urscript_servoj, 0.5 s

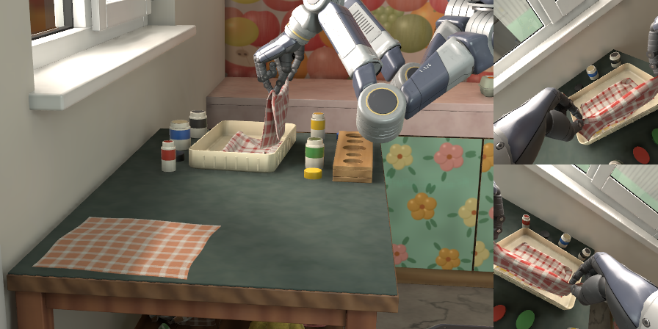R joints -51 63 48 102 -44 -100 -13, 528 -87 959, 1 13 -99, 100 -9 0, 0, tips 12 42 123, 19 52 124, 6 45 63, -10 43 56, -22 41 51. L joints 27 65 -49 99 42 -98 40, 545 107 959, -1 -13 -99, -100 9 0, 0, tips 17 -40 123, 20 -52 124, 6 -45 63, -10 -43 56, -22 -42 51. Torso joints 479. Base. Camera 374 1922 1278, 12 -96 -26, -99 -13 0
servoj([-0.8965, 1.1070, 0.8356, 1.7813, -0.7680, -1.7405, -0.2280]) # right
rq_move(255) # right
set_thumb([0.012, 0.042, 0.123]) # right
set_index([0.019, 0.052, 0.124]) # right
set_middle([0.006, 0.045, 0.063]) # right
set_ring([-0.010, 0.043, 0.056]) # right
set_little([-0.022, 0.041, 0.051]) # right
servoj([0.4720, 1.1347, -0.8515, 1.7214, 0.7326, -1.7181, 0.6996]) # left
rq_move(255) # left
set_thumb([0.017, -0.040, 0.123]) # left
set_index([0.020, -0.052, 0.124]) # left
set_middle([0.006, -0.045, 0.063]) # left
set_ring([-0.010, -0.043, 0.056]) # left
set_little([-0.022, -0.042, 0.051]) # left
set_torso([0.479])
set_base([0.000, 0.000, 0.0000])

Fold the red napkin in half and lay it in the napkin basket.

servoj([-0.8754, 1.0537, 0.8789, 1.7152, -0.7025, -1.6484, -0.2036]) # right
set_thumb([0.017, 0.057, 0.116]) # right
set_index([0.020, 0.035, 0.117]) # right
set_ring([-0.011, 0.043, 0.056]) # right
set_little([-0.021, 0.041, 0.052]) # right
servoj([0.4674, 1.0812, -0.8852, 1.6515, 0.6804, -1.6213, 0.6567]) # left
set_thumb([0.017, -0.056, 0.116]) # left
set_index([0.020, -0.036, 0.117]) # left
set_little([-0.021, -0.041, 0.051]) # left
